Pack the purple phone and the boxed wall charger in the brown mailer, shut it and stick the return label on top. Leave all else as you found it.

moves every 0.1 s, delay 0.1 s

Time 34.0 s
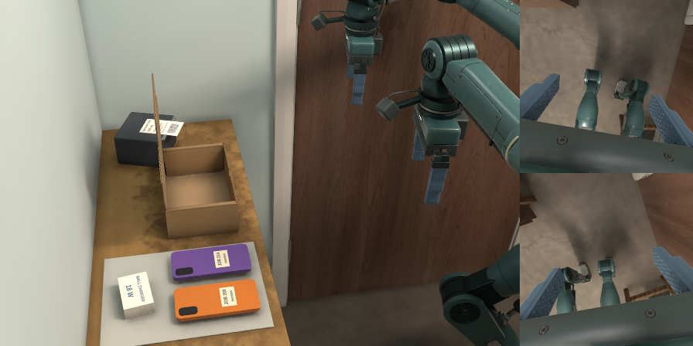C536 R547652535501600501504499600110e603608583 L565648448501600500504500600110e590605379

hold
R500498500 L500498500
R500494500e500494500 L500494500e500494500
R500488500e500487500 L500488500e500487500
R500482500e500481500 L500482500e500481500
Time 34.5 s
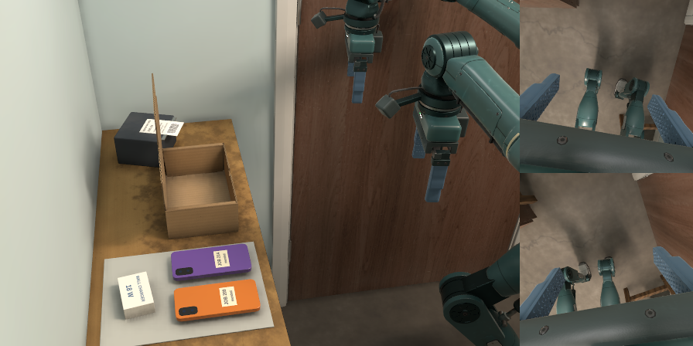C536 R547649534501600501504499600110e603606583 L565645448501600500504500600110e590602379

R500478500e500479500 L500477500e500479500
R500473500e500477499 L500473500e500477501
R500475500e500478499 L500475500e500478501
R500478500e500479500 L500478500e500479500
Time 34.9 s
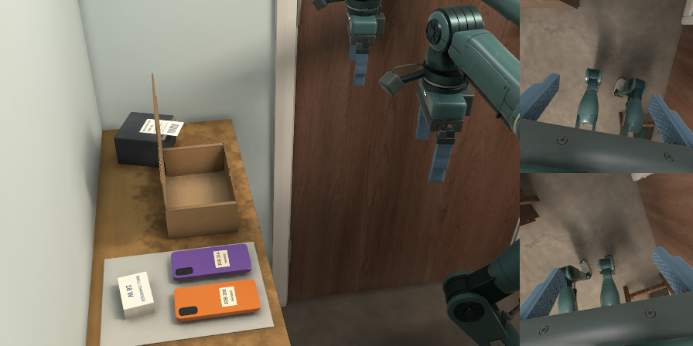C536 R547639534501600501504499600110e603596582 L565634448501600500504500600110e591593379

R500480500e500479500 L500480500e500479500
R500479500e500479500 L500480500e500479500
R500480500e500480500 L500480500e500480500
R500480500e500480500 L500480500e500480500
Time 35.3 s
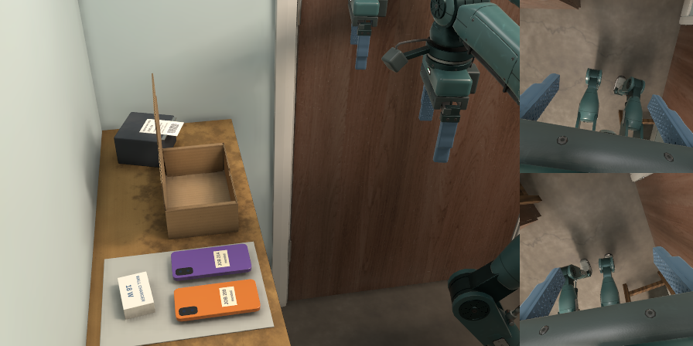C536 R547630534501600501504499600110e603587582 L565625448501600500504500600110e591584379

R500481500e500480500 L500481500e500480500
R500480500e500480500 L500480500e500480500
R500480500e500480500 L500480500e500480500
R500480500e500480500 L500480500e500480500
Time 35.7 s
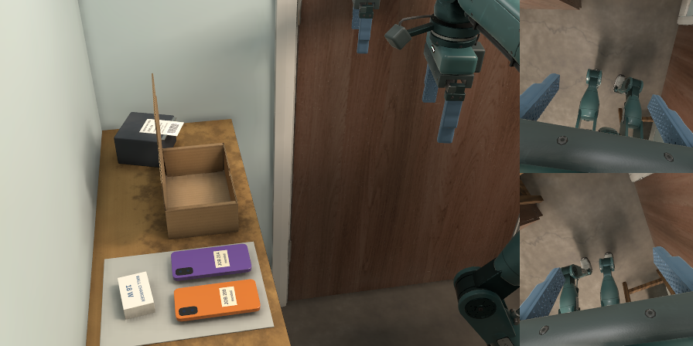C536 R547622534501600501504499600110e603579582 L565617448501600500504500600110e591575379

R500480500e500480500 L500480500e500480500
R500481500e500480500 L500481500e500480500
R500480500e500480500 L500480500e500480500
R500481500e500480500 L500481500e500480500
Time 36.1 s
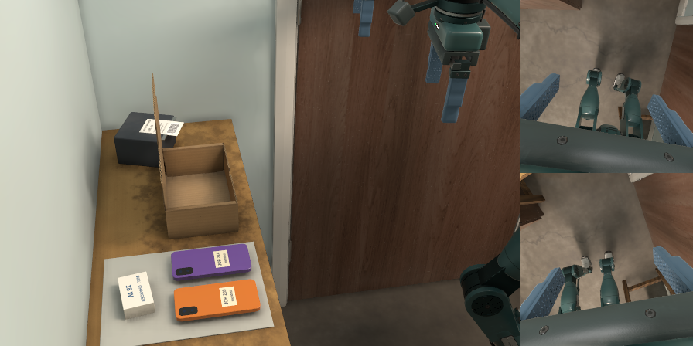C536 R547613534501600501504499600110e603570582 L565608448501600500504500600110e591566379

R500484500e500482501 L500484500e500482499
R500490500e500486501 L500490500e499486499
hold
hold
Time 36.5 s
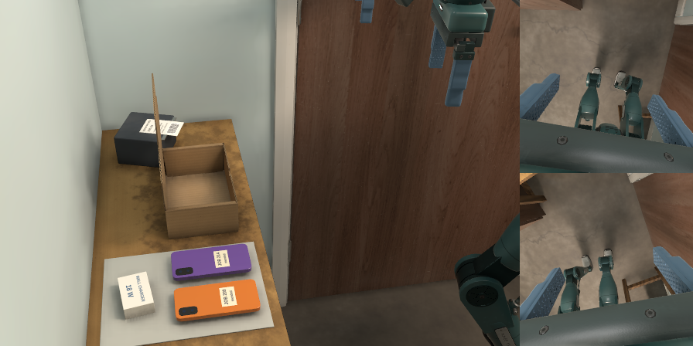C536 R547608534501600501504499600110e603564583 L565604448501600500504500600110e590561379

hold
hold
hold
B501501502
B505505513
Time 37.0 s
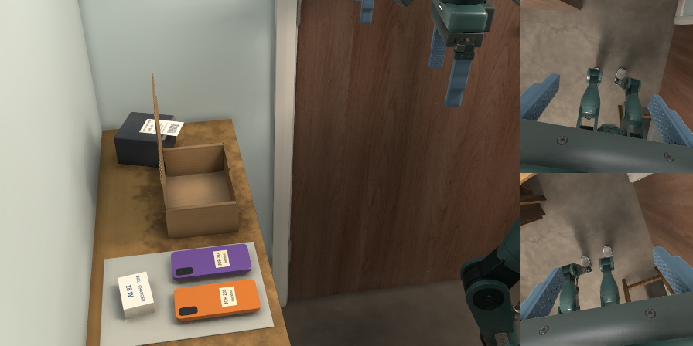C536 R547608534501600501504499600110e603564583 L565604448501600500504500600110e590561379

B512512530
B518519546
B521522554
B520521551
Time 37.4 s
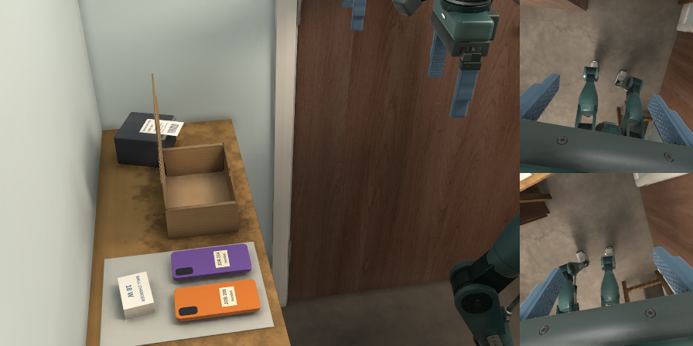C536 R536609517501600501494499600110e584564568 L562604433501600500494500600110e596561364

B515515537
B507507517
hold
hold
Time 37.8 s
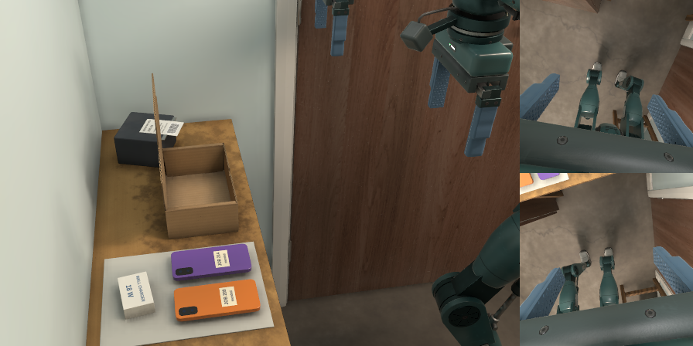C536 R527609499501600501485499599110e573564557 L561604418501600500485500599110e599561355

hold
hold
hold
hold
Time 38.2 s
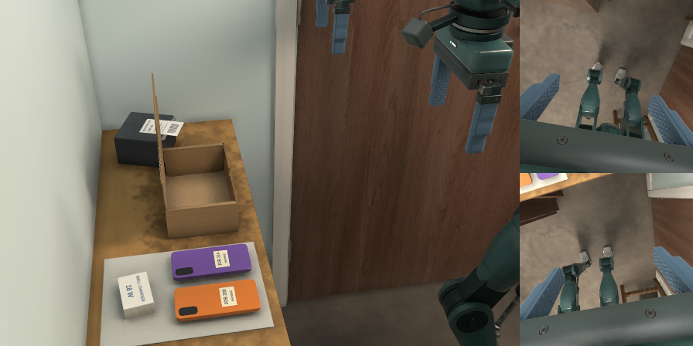C536 R528608500501600501486499599110e574564558 L561604419501600500485500599110e599561355

hold
hold
L500501502501499500500
L501503506503498499500
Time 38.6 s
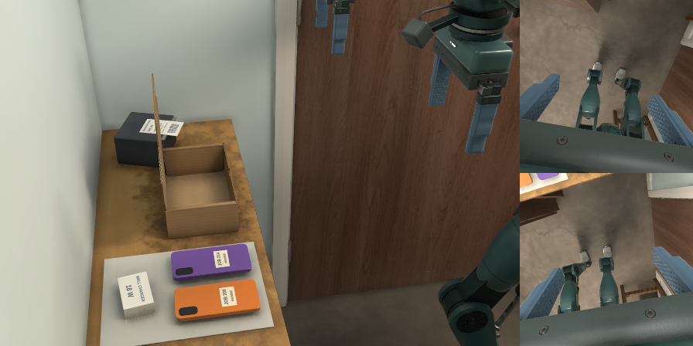C536 R528608500500600501485499599110e574564558 L561604419501600501485500599110e599561355

L503504511506496498500
L504506516509494497500
L505507521511492495500
L506507526513490494500e498507498
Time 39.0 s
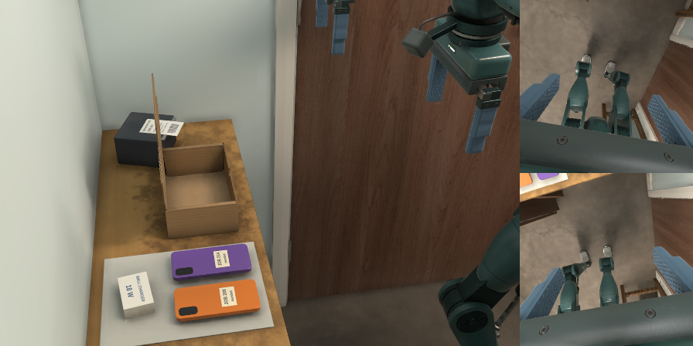C536 R528608500500600501485499599110e574564558 L563606426505599512476489596110e598564355

L508505531516488492500e498508498
L509504534518486490500e498510497
L510502537520483487500e497513497
L510498539521481484500e497515497
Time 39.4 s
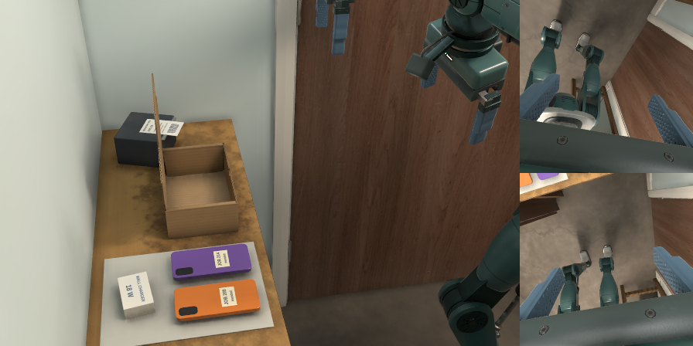C536 R528608500500600501485499599110e574564558 L567608440514591539454471584110e597568354

L510493541522479481500e497517497
L508488542523476477500e497518497
L505483541524474473500e497520497
L501479538524473469500e498521496
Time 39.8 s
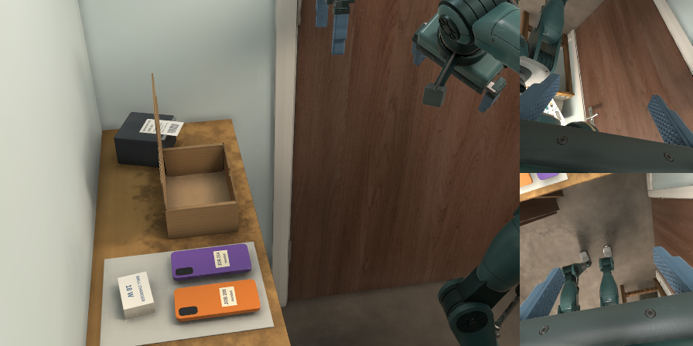C536 R528608500500600501486499599110e574564558 L570604457521567571419471551110e595575353

L495476535524472464500e498522497
L488473530524471460500
L482472524524471456500
L475473517524471452500
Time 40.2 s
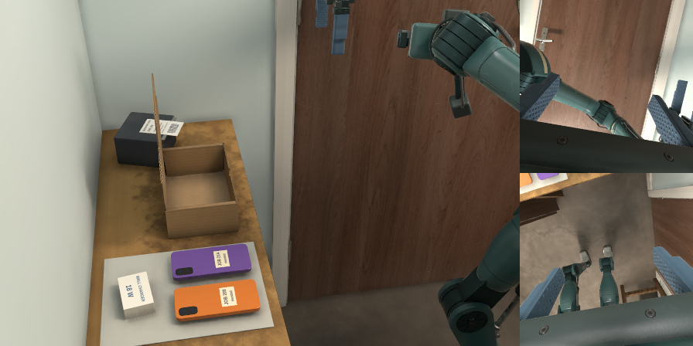C536 R528608500501600501486499599110e574565558 L566593471512528595402515508110e594584352

L467477511524472449500
L462483505524473447500
L458490500524475446500
L456499495524476445500
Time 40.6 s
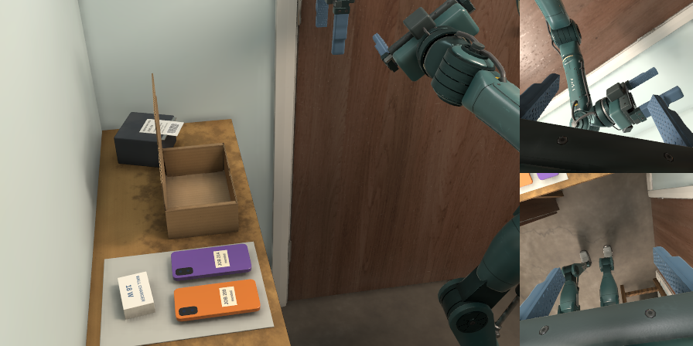C536 R528608500500600501485499599110e574564558 L550585474481496598443581492110e594592353

L456508491524476444500
L459517488524476445500e497517506
L463526486524476446500e496516508
L468534484525476447500e496515508
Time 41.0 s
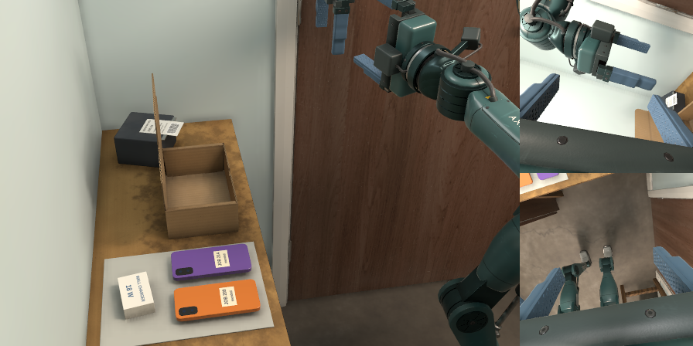C536 R528608500500600501485499599110e574564558 L533592469443497582520596518110e593600355

L474542482524475448500e496514508
L483548482523474451500e496513508
L492552481521474453500e496511509
L500554480519473456500e497512508
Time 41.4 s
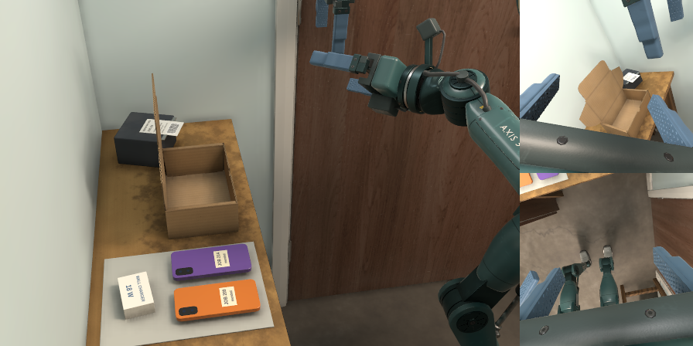C536 R528608500500600501485499599110e574564558 L525612461423524559562549561110e591606358

L507554480516472458500e497513508
L515552480513472461500e497511509
L521549480511472465500e498511508
L526545480508472468500e498510507
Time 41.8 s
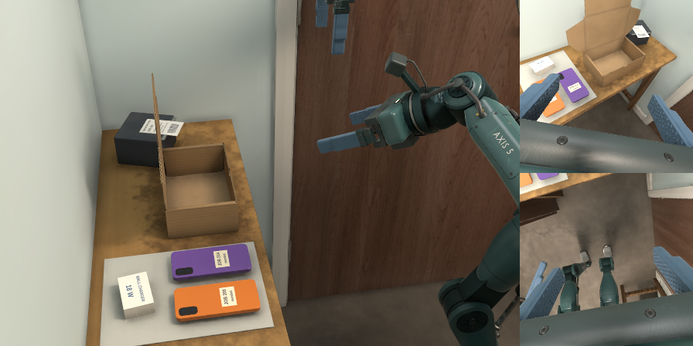C536 R528608500500600501485499599110e574564558 L531634453427559535544501590110e591611361

L529541481505473471500e497509508
L531535482502475474500e498509507
L532529482500477477500e499508507
L531524483499478480500e499507506
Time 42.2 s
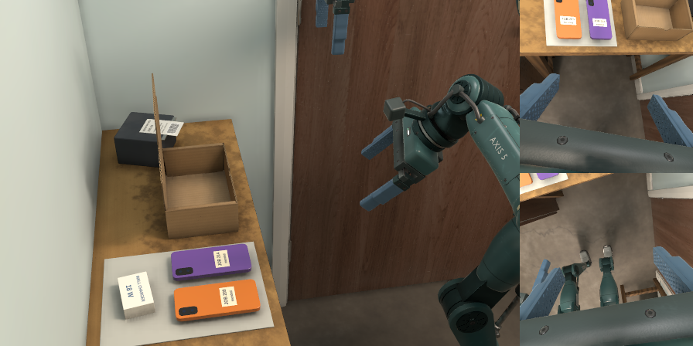C536 R528608500500600501485499599110e574564558 L544650444446583514505487599110e590615364

L529519484498481484500e499506506
L526515486497483486500e499506505
L523511487496485488500e499505505
L520508489496488490500e499504504
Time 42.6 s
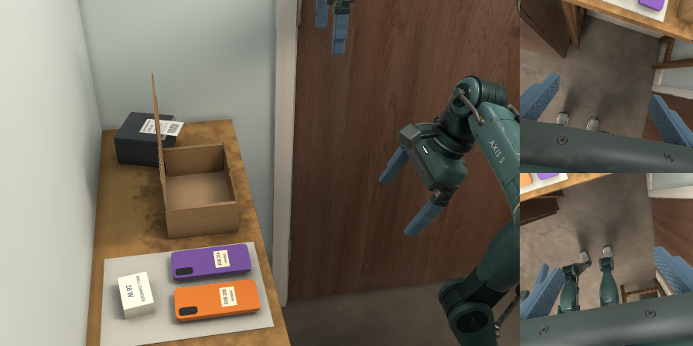C536 R528608500501600501486499599110e574564558 L556656438463593498477493597110e590618367

L517506491497491493500
L513504493497493495500
L508503495498495496500
L504502498499497498500
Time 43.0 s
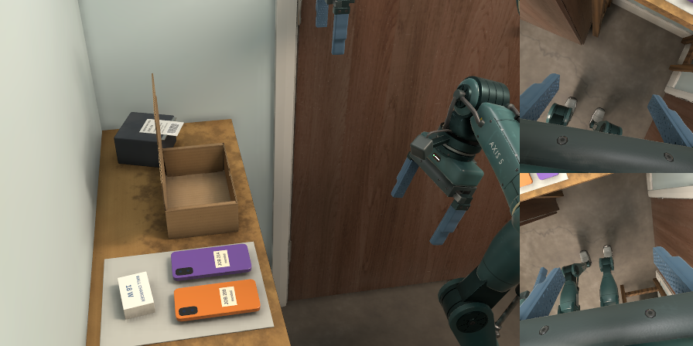C536 R528608500500600501485499599110e574564558 L561658435472595490466499594110e590619367

hold
L501500500
hold
hold
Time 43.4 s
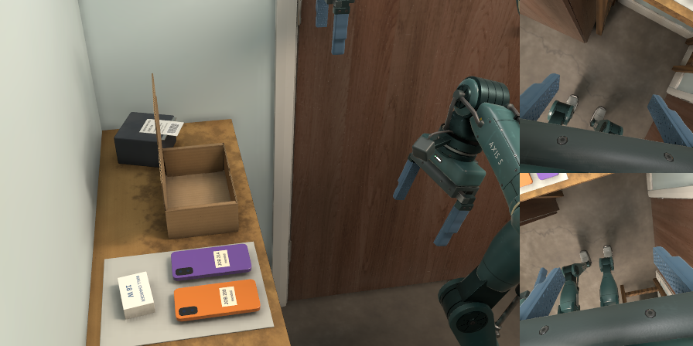C536 R528608500500600501485499599110e574564558 L562658435472596490465500594110e590619368

hold
R501501499
R503503496498500498500
R506506493496500496500
R509508490495499494500
R512509486493499492500
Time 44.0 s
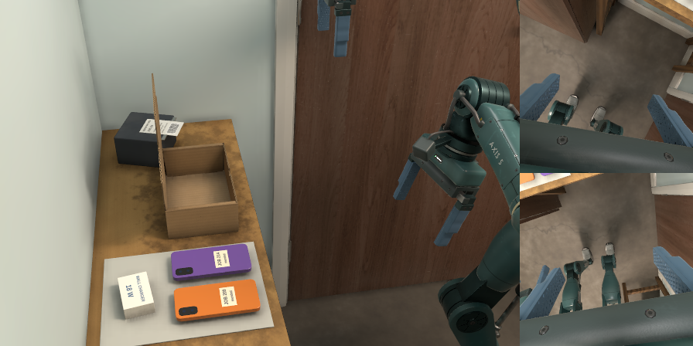C536 R530610498504600497485504599110e573566558 L562658435472596490465500594110e590619368

R516511482491499490500
R519512479490500488500
R522512477489500486500
R525510474487500485500e496513500
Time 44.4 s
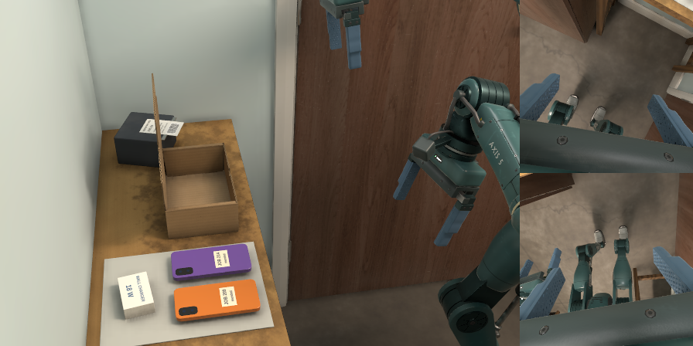C536 R537615490520597484486519597110e571571558 L562658435472596490465500594110e590619368

R528508472485501483500e497514501
R531505470484502480500
R532501469483503477500
R531496469483504475500
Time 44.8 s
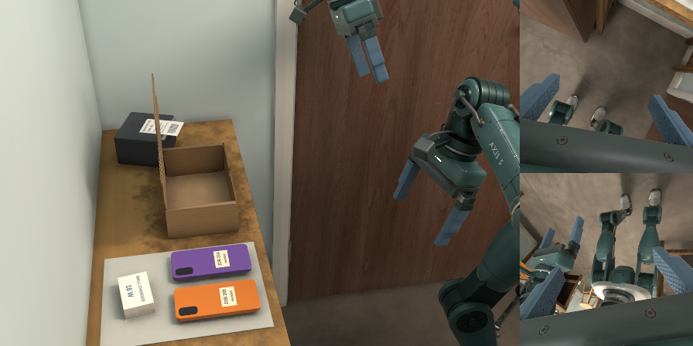C536 R549618477543582463497542591110e570579558 L562658435472596490465500594110e590620368

R530491470482505473500
R528485472482507471500
R523480474482508469500e500525502
R517475476482509467500
